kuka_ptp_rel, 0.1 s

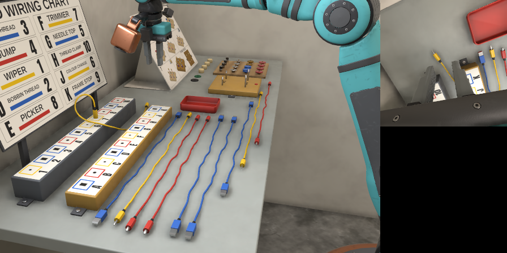R joints 15 19 72 -7 87 -100, 821 -235 157, 0 -12 -99, -100 8 -1, 28. Base. Camera 359 843 455, 28 -87 -41, -95 -31 0

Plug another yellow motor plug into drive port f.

PTP_REL {A1 0.42, A2 -0.39, A3 1.34, A4 -1.52, A5 -3.15, A6 -4.10}
